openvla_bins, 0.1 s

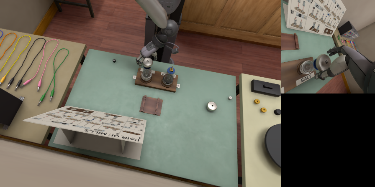R 35 -162 848, -1 40 92, -93 34 -16, 73, tips 13 -4 104, 20 83 105, 5 82 105, -8 34 55. Base. Camera 897, 2 -41 -91

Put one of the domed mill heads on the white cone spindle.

128 128 128 128 128 128 198 128 128 128 128 128 128 128 128 128 128 128 128 128 128 128
